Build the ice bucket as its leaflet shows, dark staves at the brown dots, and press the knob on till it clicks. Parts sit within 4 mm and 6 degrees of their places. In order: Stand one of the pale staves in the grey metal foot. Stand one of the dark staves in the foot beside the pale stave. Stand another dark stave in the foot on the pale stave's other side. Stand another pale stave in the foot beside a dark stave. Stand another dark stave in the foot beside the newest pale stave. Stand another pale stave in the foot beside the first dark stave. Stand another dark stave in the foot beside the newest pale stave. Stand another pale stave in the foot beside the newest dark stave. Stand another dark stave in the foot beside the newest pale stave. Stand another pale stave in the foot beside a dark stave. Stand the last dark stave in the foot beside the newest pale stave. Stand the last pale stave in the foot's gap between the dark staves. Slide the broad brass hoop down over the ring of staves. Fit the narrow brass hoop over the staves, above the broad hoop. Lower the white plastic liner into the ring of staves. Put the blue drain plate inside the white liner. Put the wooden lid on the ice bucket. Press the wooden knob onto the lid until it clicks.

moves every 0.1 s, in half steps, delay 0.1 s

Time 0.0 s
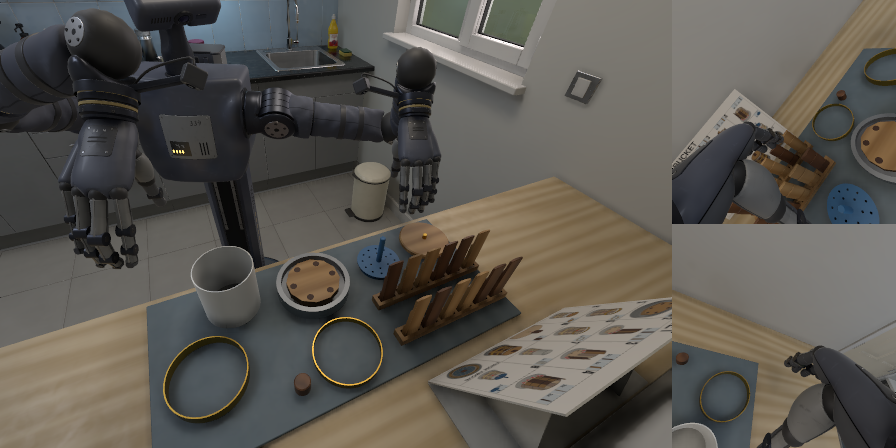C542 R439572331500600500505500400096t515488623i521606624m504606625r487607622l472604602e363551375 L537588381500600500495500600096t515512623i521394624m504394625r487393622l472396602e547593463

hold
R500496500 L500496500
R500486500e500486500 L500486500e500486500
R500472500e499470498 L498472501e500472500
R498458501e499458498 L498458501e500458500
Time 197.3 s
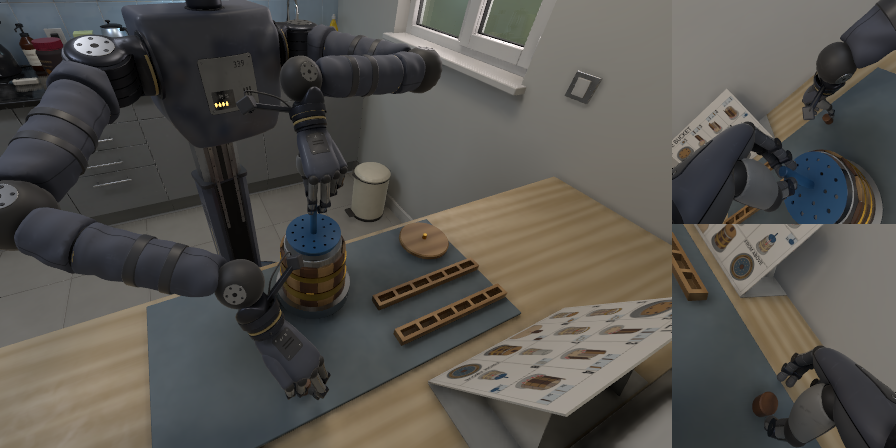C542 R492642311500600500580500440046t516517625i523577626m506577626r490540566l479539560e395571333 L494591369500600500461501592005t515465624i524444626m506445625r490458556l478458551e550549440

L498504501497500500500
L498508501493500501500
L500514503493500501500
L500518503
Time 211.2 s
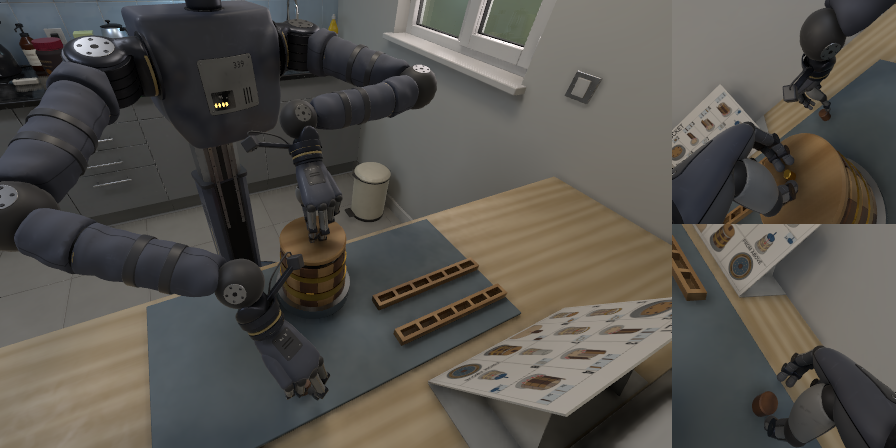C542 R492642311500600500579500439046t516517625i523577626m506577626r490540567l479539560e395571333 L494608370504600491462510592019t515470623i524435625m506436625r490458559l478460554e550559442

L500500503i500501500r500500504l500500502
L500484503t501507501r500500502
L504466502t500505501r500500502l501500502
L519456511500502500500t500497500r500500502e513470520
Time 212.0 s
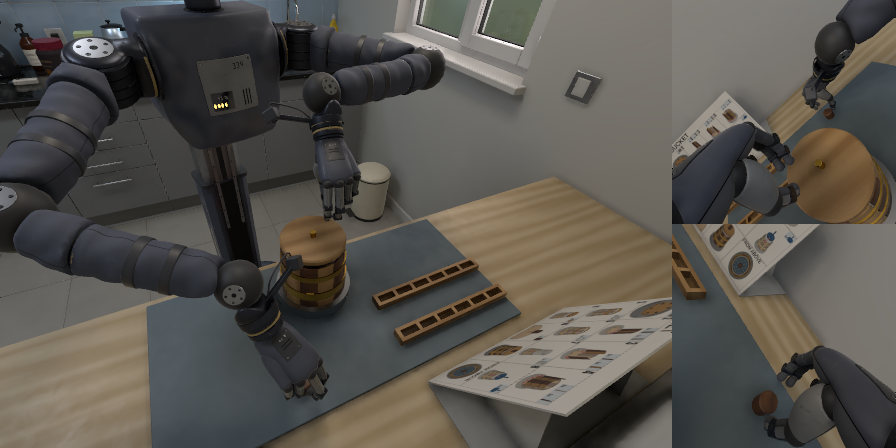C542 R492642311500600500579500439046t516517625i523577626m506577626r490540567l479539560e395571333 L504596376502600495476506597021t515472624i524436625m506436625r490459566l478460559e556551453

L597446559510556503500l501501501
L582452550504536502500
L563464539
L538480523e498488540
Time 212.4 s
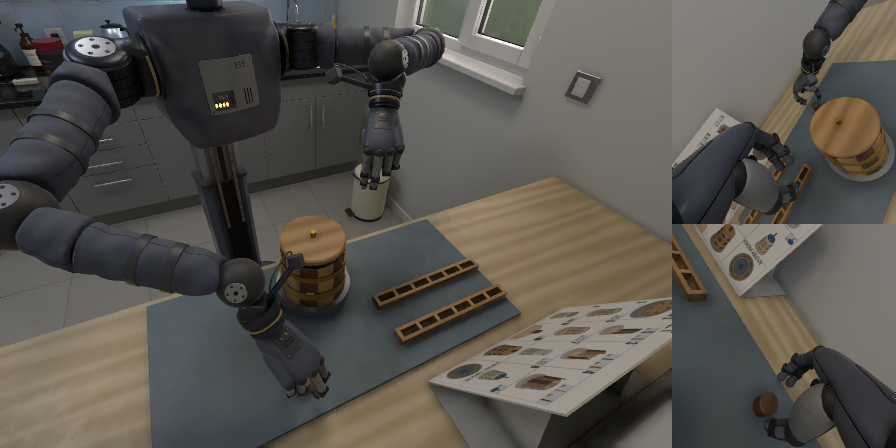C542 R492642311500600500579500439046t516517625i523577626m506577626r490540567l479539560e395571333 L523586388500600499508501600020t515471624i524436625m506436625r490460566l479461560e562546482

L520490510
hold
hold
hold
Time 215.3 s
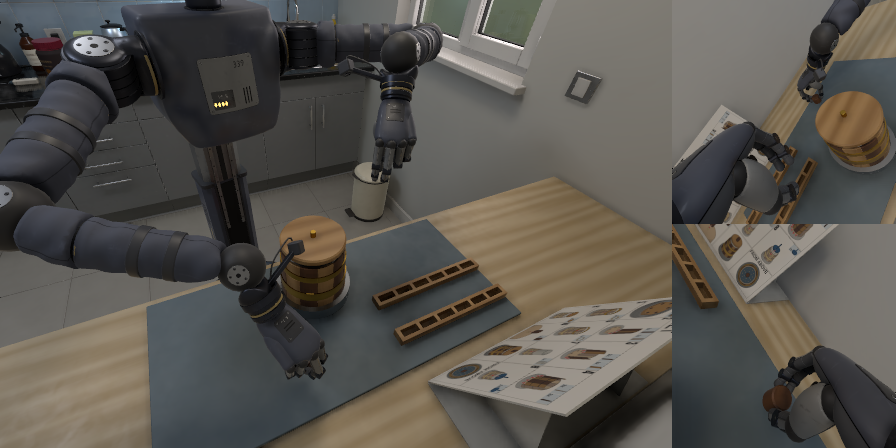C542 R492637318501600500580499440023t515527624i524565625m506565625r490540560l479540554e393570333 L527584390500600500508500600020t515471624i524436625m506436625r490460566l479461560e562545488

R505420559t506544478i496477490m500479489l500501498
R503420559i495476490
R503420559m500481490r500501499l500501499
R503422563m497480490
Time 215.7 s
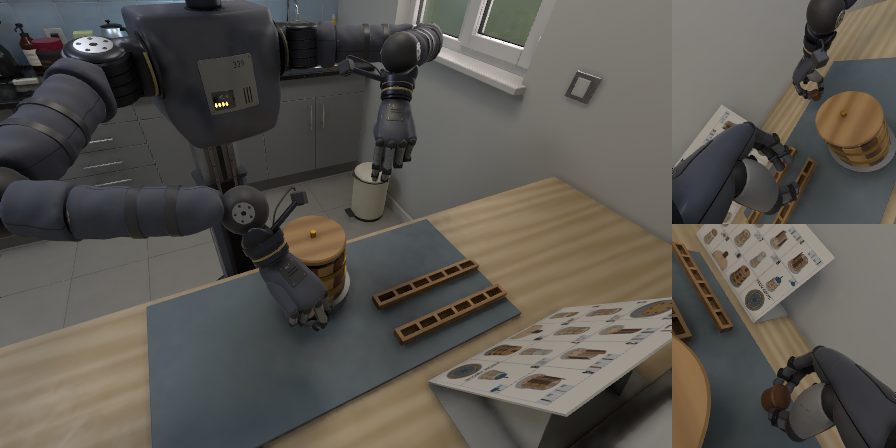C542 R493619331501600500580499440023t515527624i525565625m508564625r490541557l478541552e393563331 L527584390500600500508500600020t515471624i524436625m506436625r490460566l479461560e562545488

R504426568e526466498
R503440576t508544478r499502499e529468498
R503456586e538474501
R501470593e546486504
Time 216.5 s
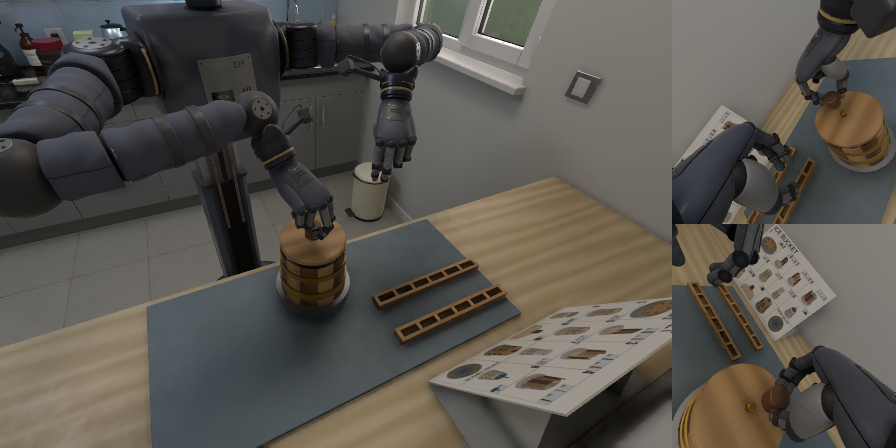C542 R494599365500600500580500440022t514527624i522565625m507563625r490543556l478542551e408555332 L527584390500600500508500600020t515471624i524436625m506436625r490460566l479461560e562545488

R498508514t507534486i499481494m499486493
R500506503t506532487i499482494m499487494
Ri497481493m501489495
Ri496480493
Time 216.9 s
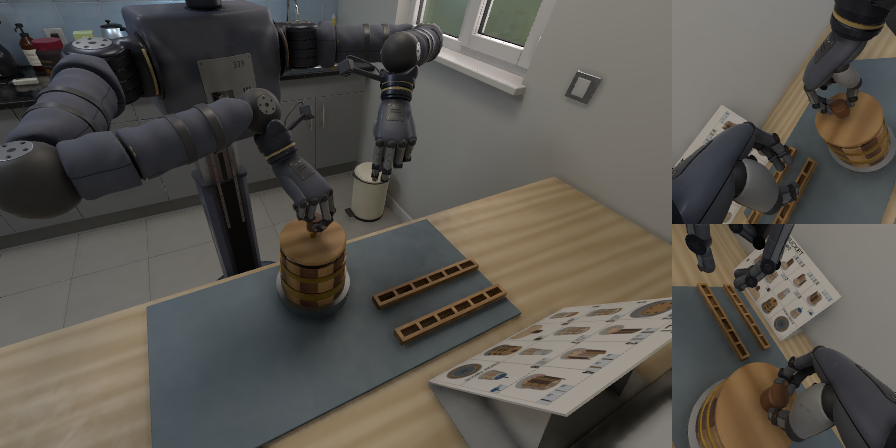C542 R494601369500600500580500440022t516527624i525566626m506562624r490543556l478542550e411556332 L527584390500600500508500600020t515471624i524436625m506436625r490460566l479461560e562545488

hold
hold
R496500498497500500500
R495500496495500496500
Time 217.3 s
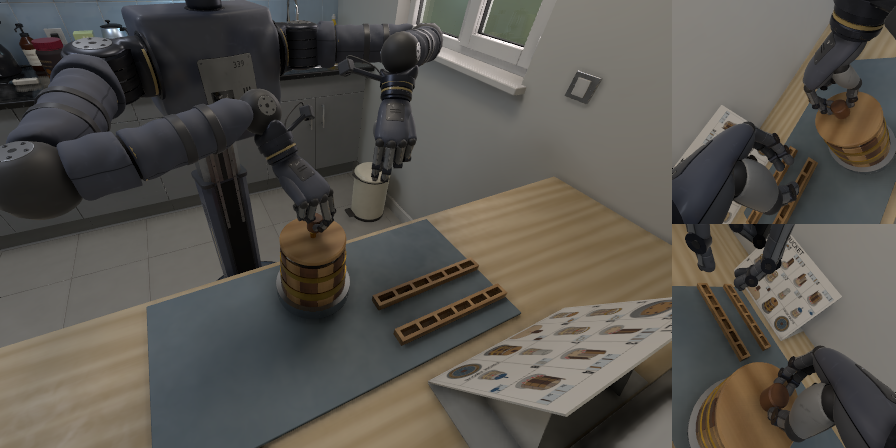C542 R494601369500600500580500440022t516527624i525566626m506562624r490543556l478542550e411556332 L527584390500600500508500600020t515471624i524436625m506436625r490460566l479461560e562545488

R496504498
R497508500
R500510500
R500510500
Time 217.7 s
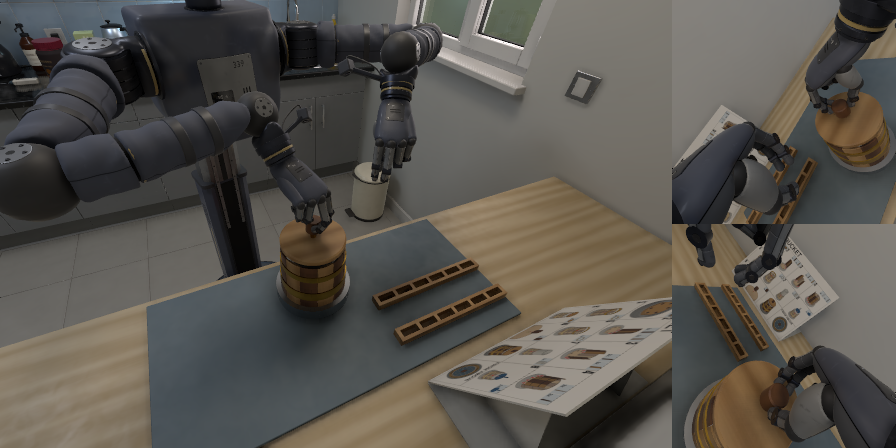C542 R493602369502600498580497440022t516527624i525566626m506562624r490543556l478542550e410556332 L527584390500600500508500600020t515471624i524436625m506436625r490460566l479461560e562545488

R500512500
R498514501t503534486i496479492
Rt504538483i496476491m499486494
R499514498t505541480i496474490m499484493
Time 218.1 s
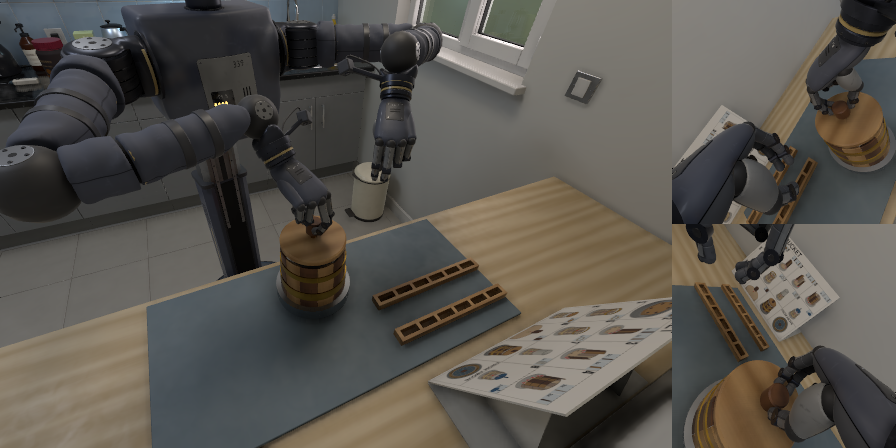C542 R493603369502600497580497440022t516528624i525566626m506562624r490543556l478542550e410557332 L527584391500600500508500600020t515471624i524436625m506436625r490460566l479461560e562545488

Rt506543478i495473489m499483492
hold
R499512498t506542479i495473489
R499504498
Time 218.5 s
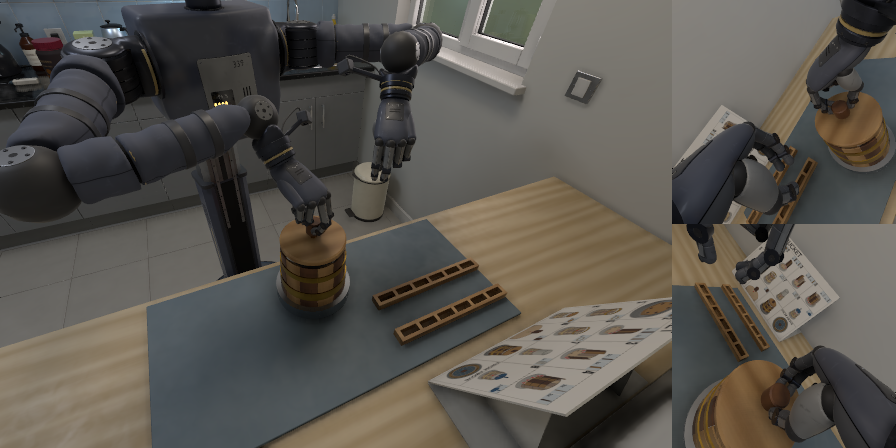C542 R493603369502600497580497440021t516528624i518567626m504562624r490543556l478542550e410558332 L527584391500600500508500600020t515471624i524436625m506436625r490460566l479461560e562545488

R499496498
R500492497506500495500t504541480i497471488m501489495
R500492497513500490500t505537482m501494497
R498496497509500493500t505529488i493475490m501498500
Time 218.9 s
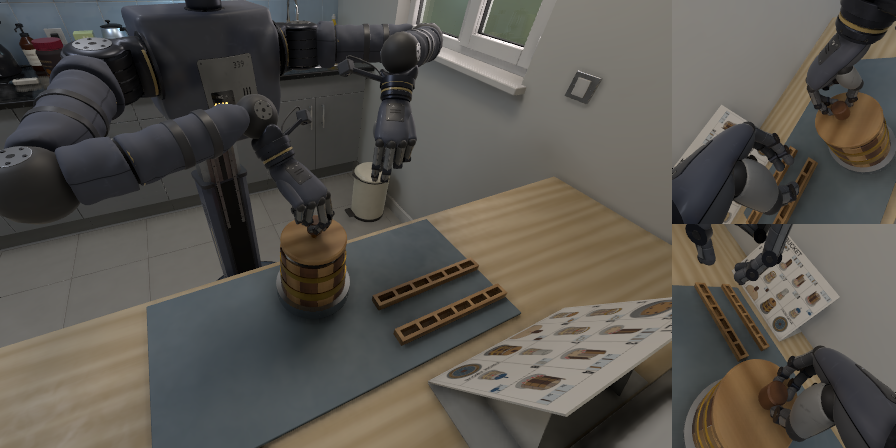C542 R493602369503600499580497440015t514531623i528567626m505556622r490543556l478542550e409558332 L527584390500600500508500600020t515471624i524436625m506436625r490460566l479461560e562545488

Rt509523490i488476490m501500500
Rt504512495i497496500m499489496
Rt505516493i498493499m499486494
Rt502488508i502507505m501500503r501497510l501497509
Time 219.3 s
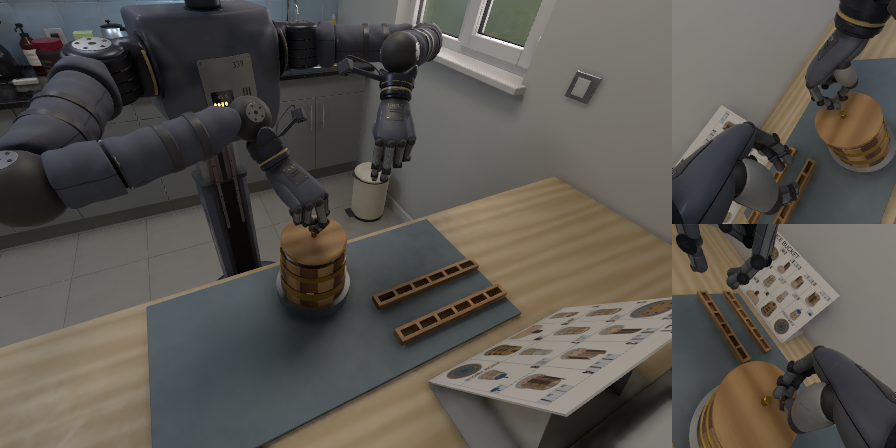C542 R493602368506600504580497440000t513550617i522550621m506556622r490543556l478542550e406559332 L527584390500600500508500600020t515471624i524436625m506436625r490460566l479461560e562545488

Rt501490507i501504504m502501503
Rt501492505i501501502m501499502r500498509
Rt501499502i500496500m500495500
Rt501507498i499495498m499496498r500500501
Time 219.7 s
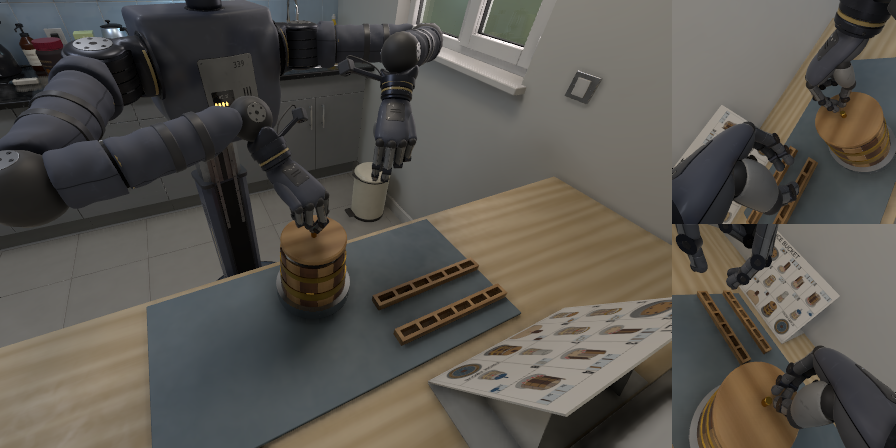C542 R493602368506600504580497440000t514541624i524554626m507555625r490540565l478539559e406559332 L527584390500600500508500600020t515471624i524436625m506436625r490460566l479461560e562545488

Rt503524489i497488495m499489494r500500497l501500498
Rt506538477i495481490m498482488
Rt504529485i496485494m499486493r500500497l501501497
Rt503518491i497490496m499492496r500500497l501501497
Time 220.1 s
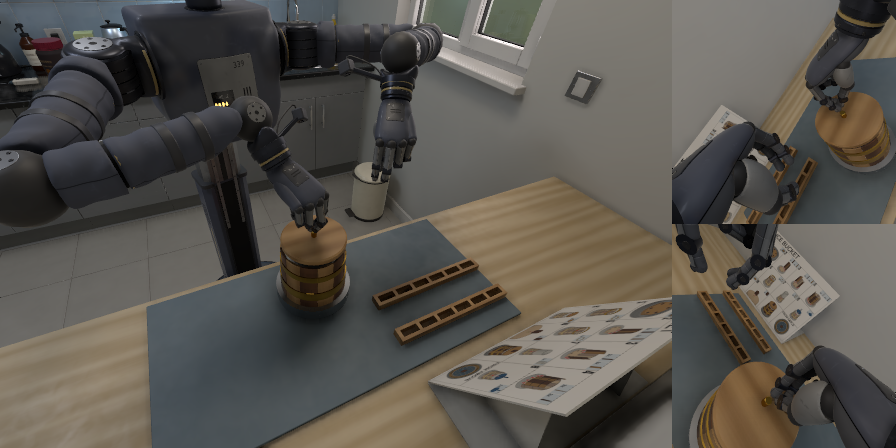C542 R493602368506600504580497440000t515547622i524550625m506551624r490540564l479539558e406559332 L527584390500600500508500600020t515471624i524436625m506436625r490460566l479461560e562545488

Rt502508496i499494498m499496498r500500497
Rt501500499i500498499m499500500r500500497l500500498
Rt501497500i501500500m500502501r500500497l500500498
Rl500500498
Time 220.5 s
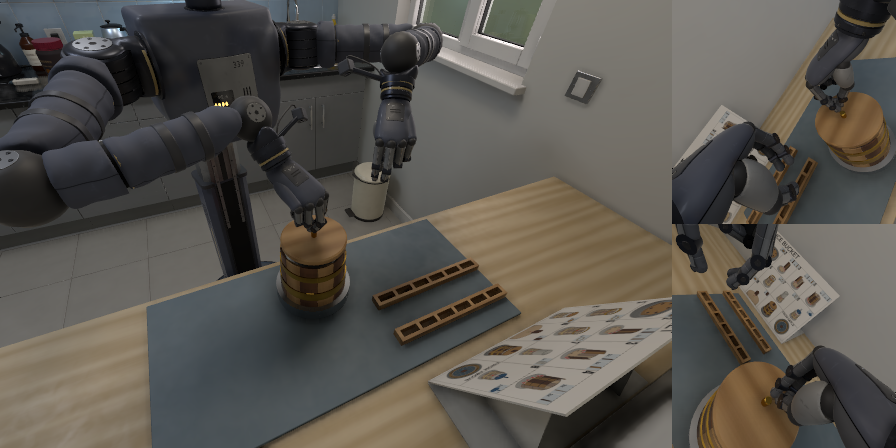C542 R493602368506600504580497440000t515546622i524551625m505551624r490540561l479540555e406558332 L527584390500600500508500600020t515471624i524436625m506436625r490460566l479461560e562545488

Rr500501499l500501499
Rr500502500l500501500
Rt500501500l500500501
Ri499499500m500499500r500501501 B497500499
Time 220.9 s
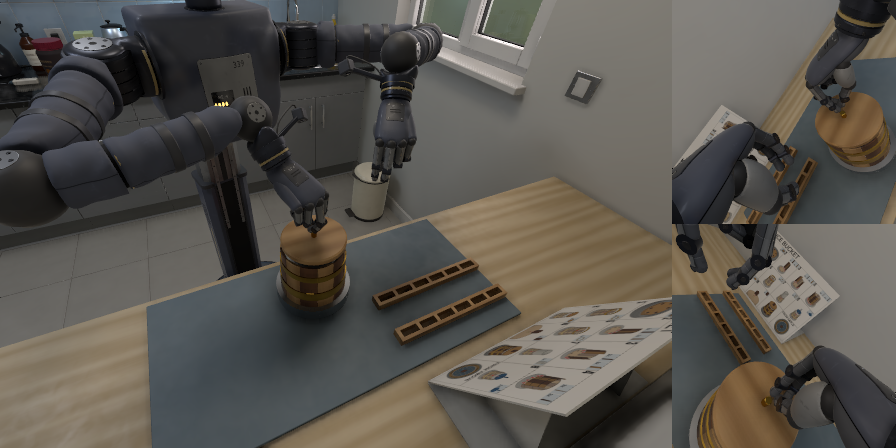C542 R493602368506600504580497440000t515544622i525552625m505552625r490541559l479541553e406559332 L527584390500600500508500600020t515471624i524436625m506436625r490460566l479461560e562545488

B490500496
Rl500500501 B479500490
Rt501501500m501499500 B468500485
B458501481
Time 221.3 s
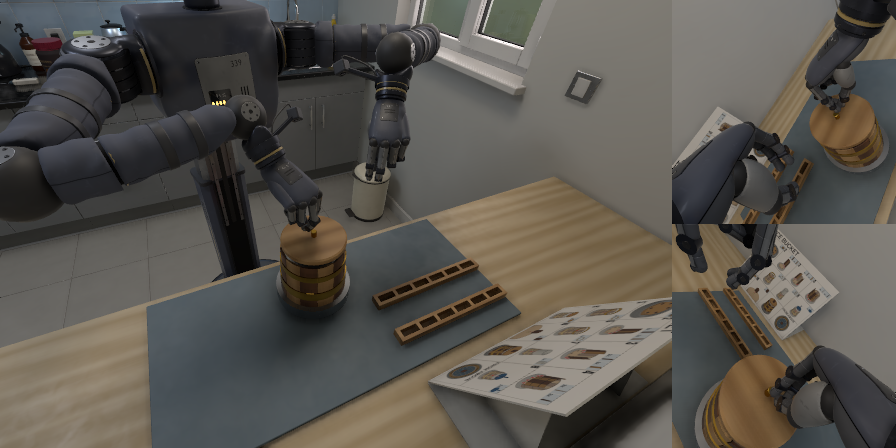C542 R489602371506600504578498438000t515544623i524552626m505552625r490542560l478540554e402559335 L523585392500600500510500599020t515471624i524436625m506436625r490460566l479461560e559545489

B450501477
R495498504i500498499m500499499 B442501474
L498498501 B437502473
B434502470
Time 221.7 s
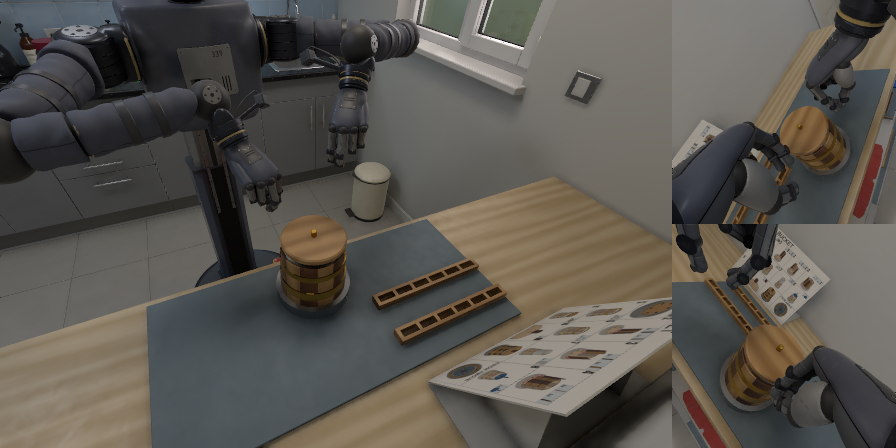C542 R467602386507600503574497433000t515544623i525551626m506552625r490542560l478540555e381558354 L503584404500600500517500599020t515471624i524436625m506436625r490460566l479461560e548545497

Rt501502500i499499500 B433502471
R498498501 B434502472
Rr500499501 B437502472
Ri499498499 B442501475
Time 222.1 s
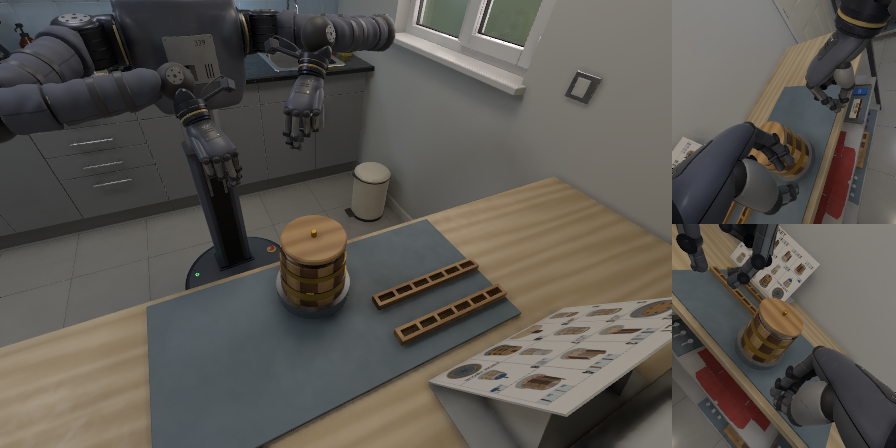C542 R443602406507600502567497426000t515544623i524552626m506552625r490542560l478540555e354559381 L480584421500600500526500597020t515471624i524436625m506436625r490460566l479461560e534545509

B448501478
B456501480
B465501484
B476500490
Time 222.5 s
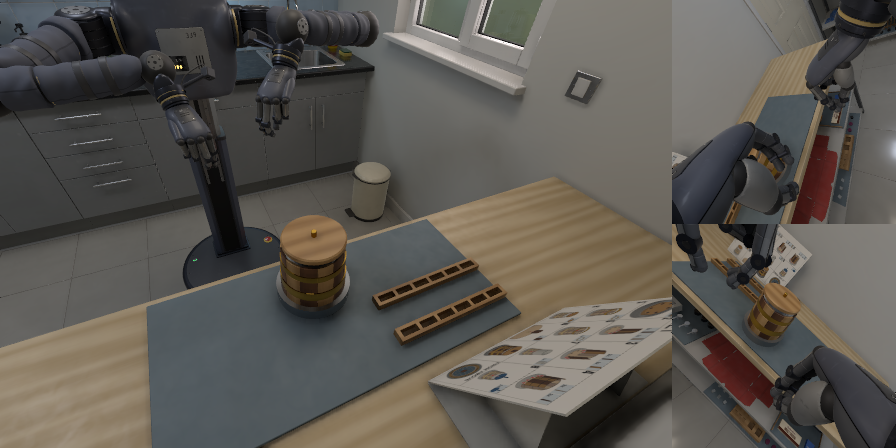C542 R426601422507600502562497422000t515544623i524552626m506552625r490541561l478540555e334559405 L464584435500600500532500595020t515471624i524436625m506436625r490460566l479461560e523545519

L504504495 B487500495
R506504495
hold
hold
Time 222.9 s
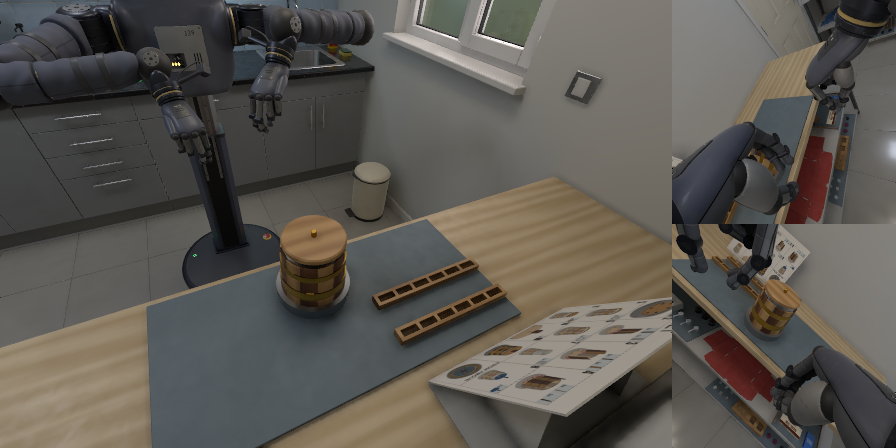C542 R423602426507600502561497421000t515544623i524552626m506552625r490541561l478540555e329559412 L461584438500600500534500594020t515471624i524436625m506436625r490460566l479461560e520545523

hold
hold
hold
hold
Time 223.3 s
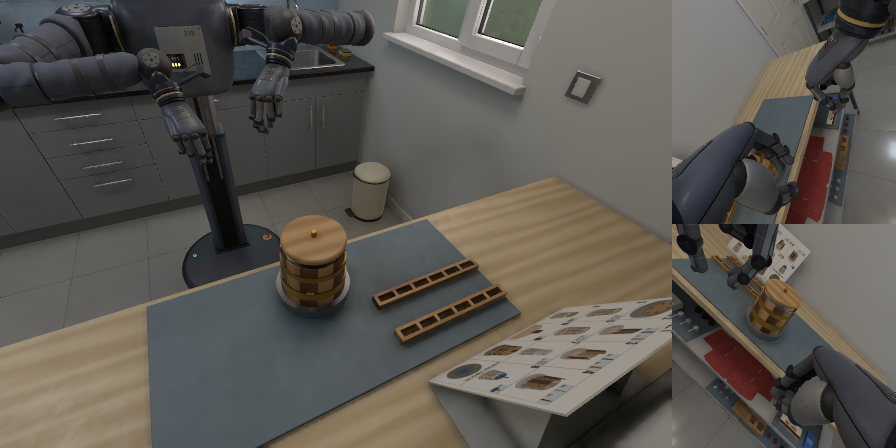C542 R423602425507600502561497421000t515544623i524552626m506552625r490541561l478540555e330559412 L461584438500600500534500594020t515471624i524436625m506436625r490460566l479461560e520545523

hold
hold
Re500500500 Le499520496
Re500500500 Le499542493
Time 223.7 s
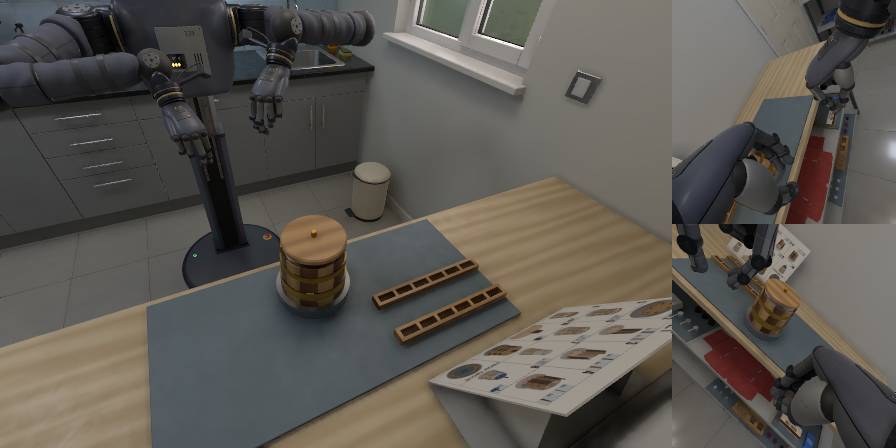C542 R423602425507600502561497421000t515544623i524552626m506552625r490541561l478540555e329559412 L461584437500600500534500594020t515471624i524436625m506436625r490460566l479461560e520545522

Le496550488
Le495554486
Le493554488
Le490556487
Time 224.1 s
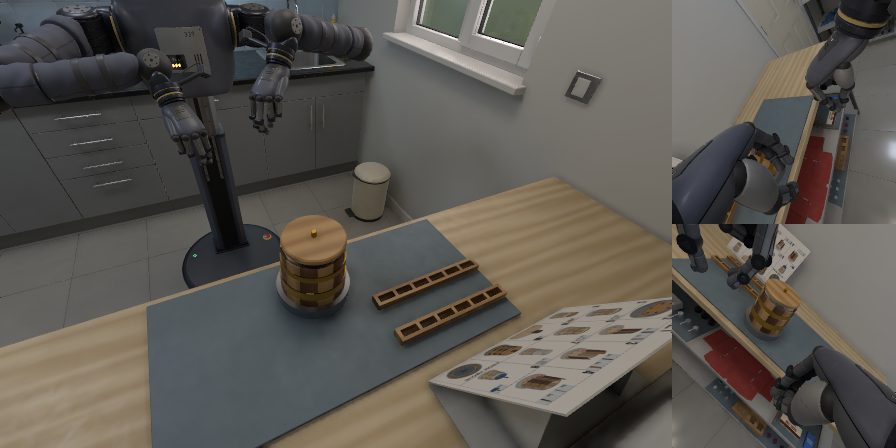C542 R423602425507600502561497421000t515544623i524552626m506552625r490541561l478540555e329559412 L461584438500600500534500594020t515471624i524436625m506436625r490460566l479461560e520555520

Le487550483
Le484556482
Le480560480
Le476560478
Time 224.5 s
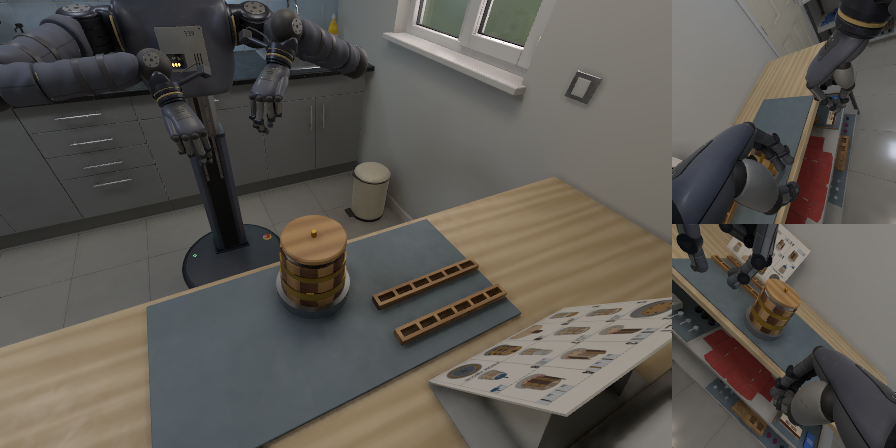C542 R423602425507600502561497421000t515544623i524552626m506552625r490541561l478540555e329559412 L461584438500600500534500594020t515471624i524436625m506436625r490460566l479461560e517567517

Rt500501499 Le473558475
Le468562475
Le462560471
Rt501499500i500501500m500501500 L509504505500496500500t500508500i500492500m500492500e475542491
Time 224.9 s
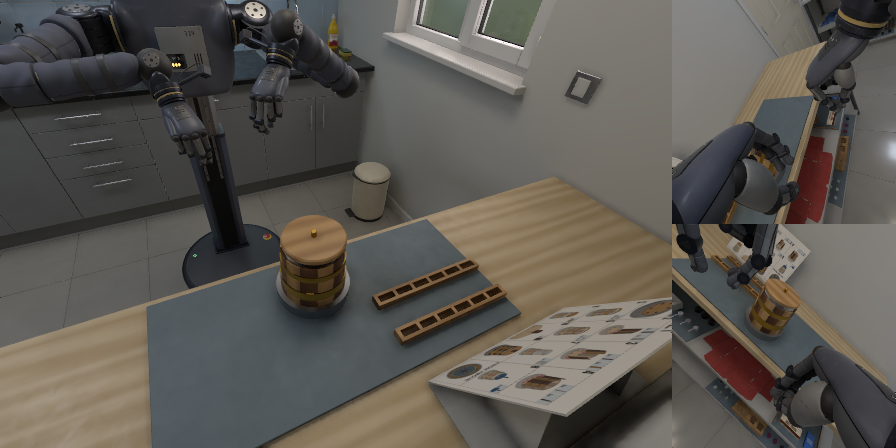C542 R423602425507600502561497421000t515544623i524552626m506552625r490541561l478540555e329559412 L461584438499600500534501594020t515471624i524436625m506436625r490460566l479461560e511580513

Rt500489501i501510501m501510501r500500502l500500502 L533510513502488499500t500516500i500484500m500484500e504512525
Rt500476501i501521501m500517500r500499504l501498503 L560518525502478499500t500516500i500484500m500484500e520502558
Rt500473501i501521501m500522500r500499505 L580526542500470500500e526500589
R502494503503500498500i499518499m500518500r500500502l501499503 L592534553500466500500
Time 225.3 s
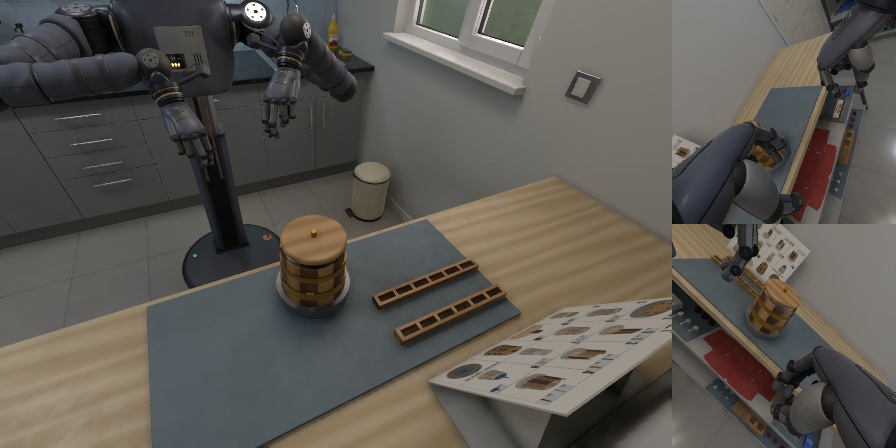C542 R423602425507600502561497421021t515529624i525565627m506564625r491540564l479539557e329559412 L470587441500600500522500597050t515485625i524421625m506420626r490460566l479461560e510585517

R502482503508502494500r499500502 L594540559500464500500e517496621
R503472500511502489500t500497500i499504499 L589542565500464500500e507494624
R502466499516504485500l500500501 L581544569502466499500
R502464499518504484500 L573544568502468499500
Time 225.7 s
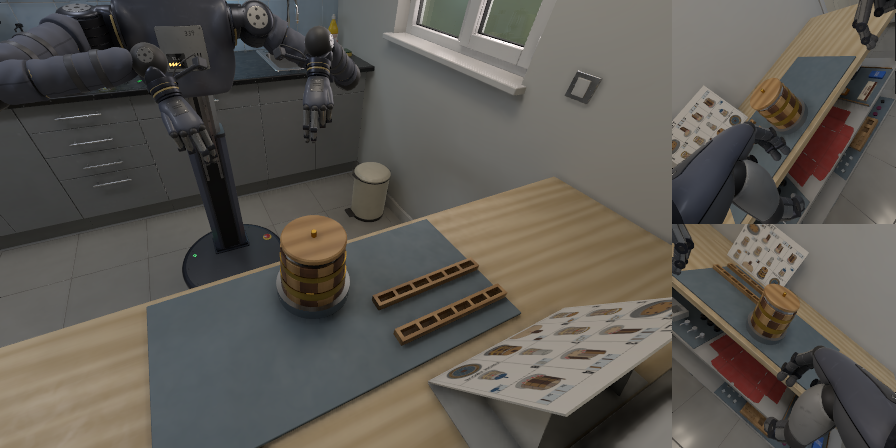C542 R424598426513599508560499420048t515515624i524578626m506578625r490540566l479539559e327558412 L490596455499600500496500600054t515488624i524419625m506418625r490460566l479461560e514585543

R503464500516504485500 L558538561502474499500
R503466500516504485500 L546534553500478500500e492456587
R504466502518504484500 L544534550500480500500e480488572
R503458500521506481500 L548540559502478499500e457538566
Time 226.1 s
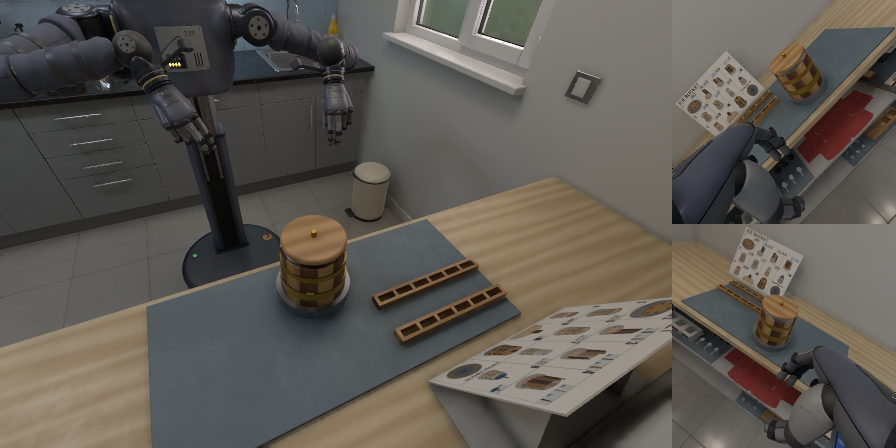C542 R425590426525595520558502418048t515515624i524578626m506578625r490540566l479539560e323558413 L503604467499600499477501597054t515488624i524419625m506418625r490460566l479461560e513576566

R506450501524506479500 L554548572502472499500
R507444502526508475500 L556554586502470499500
R506442505526508472500 L557558593502468499500
R505442504528510471500 L555560597503468500500
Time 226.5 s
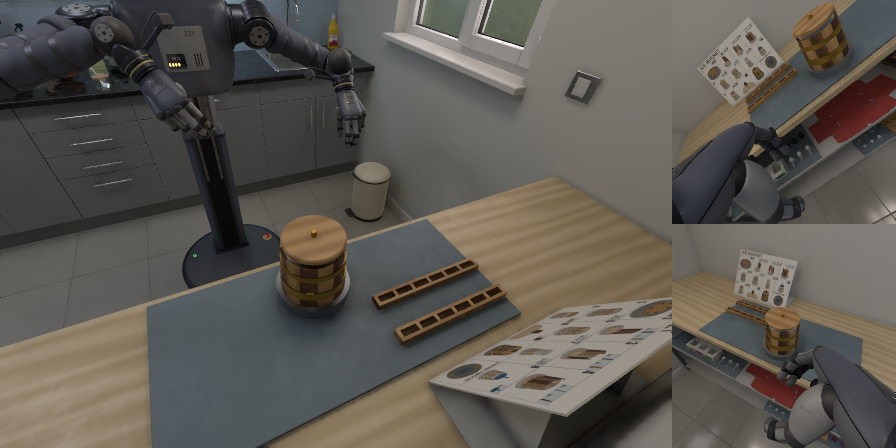C542 R427580427539586533555507417048t515515624i524578626m506578625r490540566l479539560e318559414 L513612480500600499460501592054t515488624i524419625m506418625r490460566l479461560e500587580

R505442504528510471500 L549562596503468500500
R507446502525510473500e484504505 L544562595502468499500
R507450502523510474500e484502505 L540564598502470499500
R505458504518508478500 L539564599503470500500e410528531
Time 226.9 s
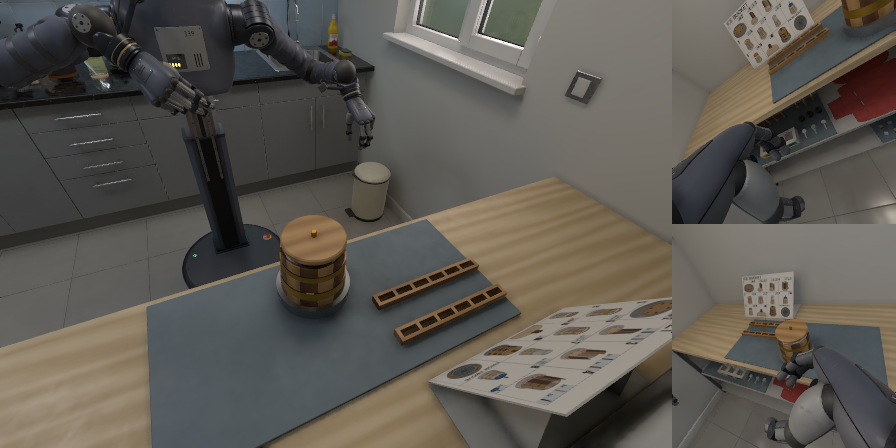C542 R429565428560565545550513414048t515515624i524578626m506578625r490540566l479539560e313560415 L525626504500600499437501578054t515488624i524419625m506418625r490460566l479461560e481597593

R504466505515506483500 L534562600501470502500e414526523
R504474502512506486500 L529564599500470500500
R503478500510506487500 L526564599502470499500
R501486502507502492500 L522564600502470499500
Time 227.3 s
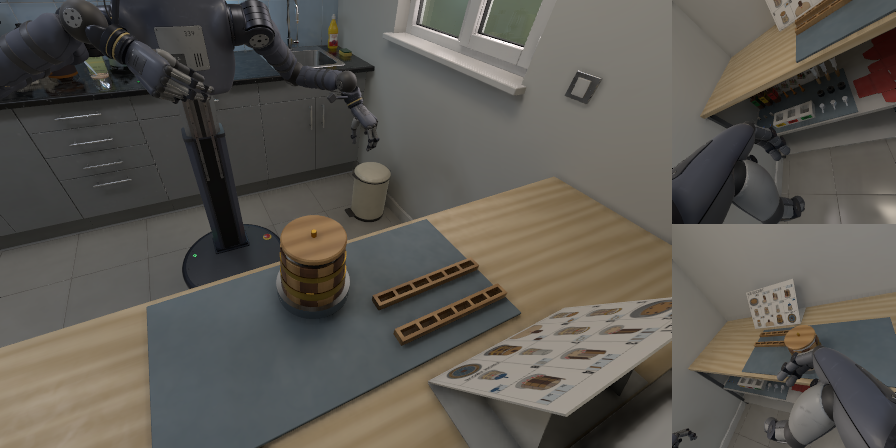C542 R431558429570552549547516414048t515515624i524578626m506578625r490540566l479539560e312561416 L532640526500600499422500562054t515488624i524419625m506418625r490460566l479461560e462602599

R500494500503500498500 L520564601500470500500
L516564602500470500500
L510564601502470499500
L506566602502470499500
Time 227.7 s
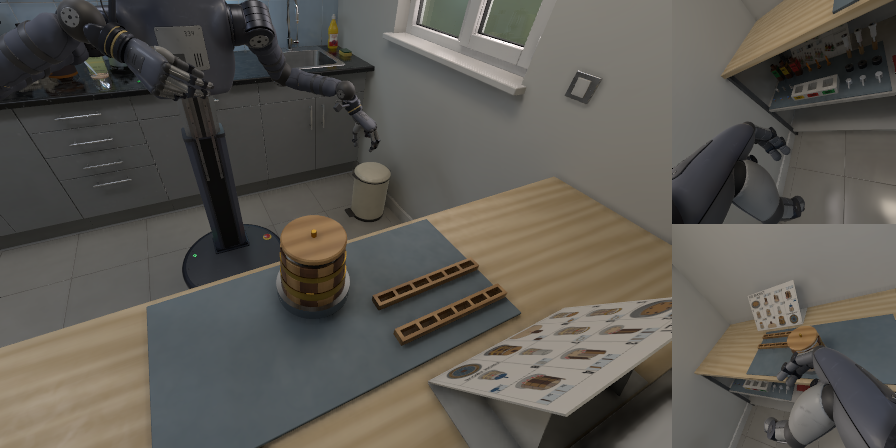C542 R431556429572549549547518414048t515515624i524578626m506578625r490540566l479539560e311562416 L536654547500600499410500543054t515488624i524419625m506418625r490460566l479461560e449604601

L503564602500470500500
L497564601500472500500
L493566602502472499500
L489566600502470499500e475502497
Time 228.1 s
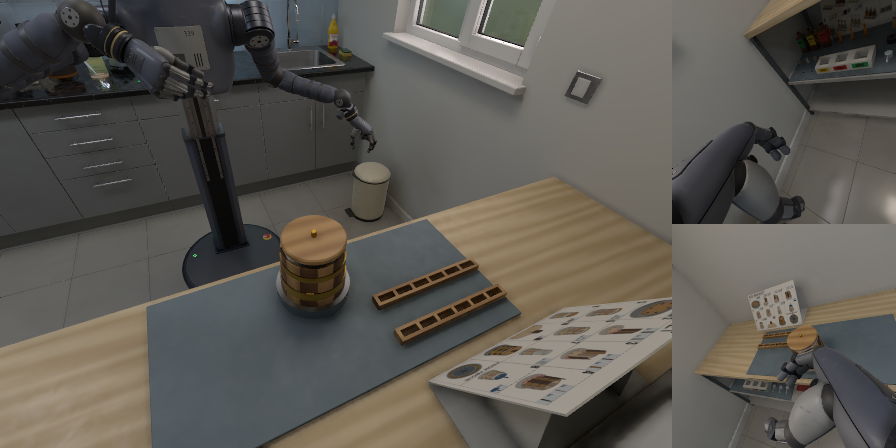C542 R431556429572549549547518414048t515515624i524578626m506578625r490540566l479539560e311562416 L536668570500600499403500522054t515488624i524419625m506418625r490460566l479461560e439605600

L485566598500470500500
L478566598500470500500
L474564596502470499500
R500500500 L469562594502470499500
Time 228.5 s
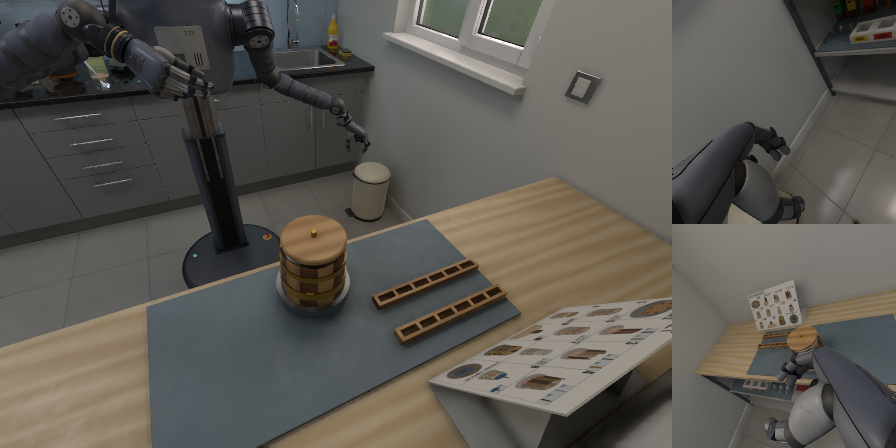C542 R431556429572549549547518414048t515515624i524578626m506578625r490540566l479539560e311562416 L533683591500600499400500500054t515488624i524419625m506418625r490460566l479461560e435606599

L466558590502472499500
L468550573501476502500
L474538555501482502500
L484522535502488499500
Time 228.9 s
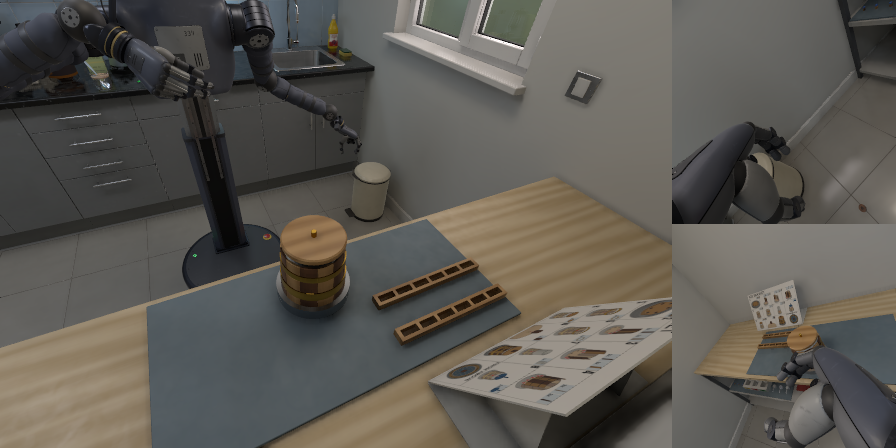C542 R431556429572549549547518414048t515515624i524578626m506578625r490540566l479539560e311562416 L526694609499600499402499481054t515488624i524419625m506418625r490460566l479461560e432608597

L491512517502494499500
hold
L498500501
L500500500500500500500
hold
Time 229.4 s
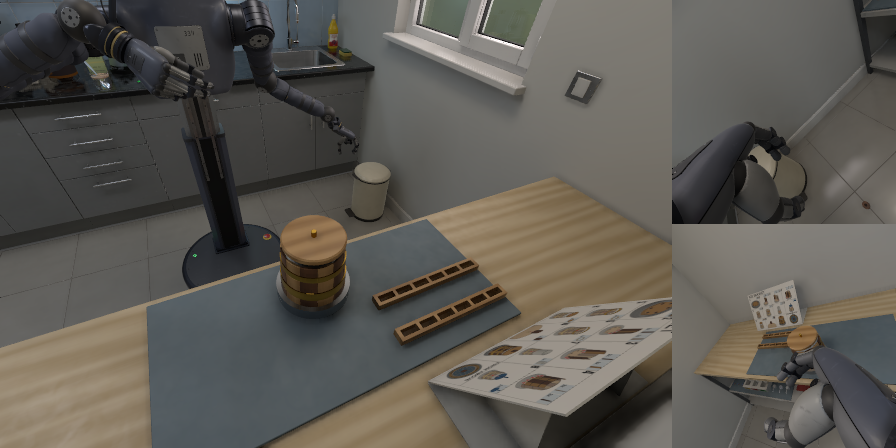C542 R431556429572549549547518414048t515515624i524578626m506578625r490540566l479539560e311562416 L524697612500600500403500477054t515488624i524419625m506418625r490460566l479461560e432609596

hold
R500502500 L502502499
R500508500e500508500 L500506500e500508500
R500516500e500516500 L500514500e498516501
R500522500e500522500 L500520500e498524501
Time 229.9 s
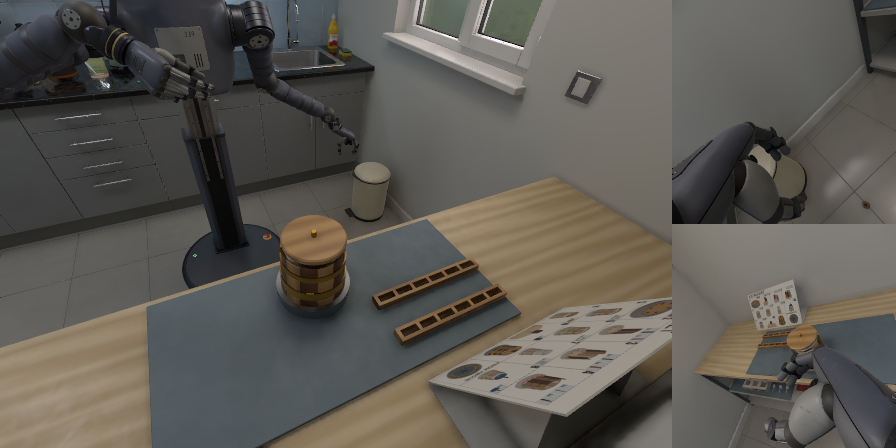C542 R431558429572549549547518414048t515515624i524578626m506578625r490540566l479539560e311562416 L524698612500600500403500477054t515488624i524419625m506418625r490460566l479461560e432610596

R500526500e500528500 L500526500e500528500
R500532500e500534500 L500534500e500534500
R500538500e500540500 L500540500e500540500
R500544500e498544501 L500544500e502544499
